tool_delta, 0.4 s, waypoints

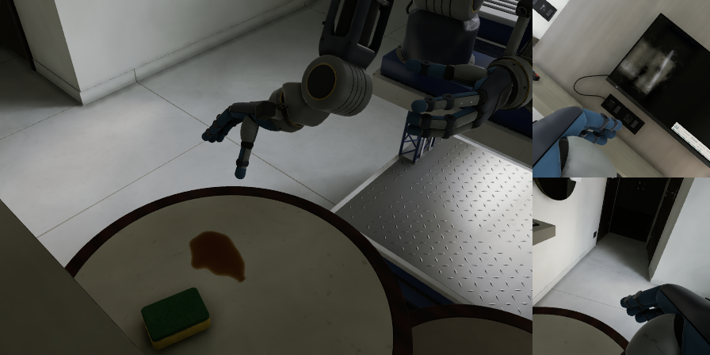R -65 491 607, -50 82 -26, -53 -6 84, 81, tips 13 -10 103, 18 89 104, 3 90 105, -11 90 102. L 173 304 497, -99 -3 14, 14 1 99, 81, tips 13 10 103, 18 -89 104, 3 -89 105, -11 -90 102. Camera 1212, 0 67 75, 100 0 0

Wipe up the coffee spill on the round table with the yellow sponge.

R536409631505494491500 L500500500500500500500
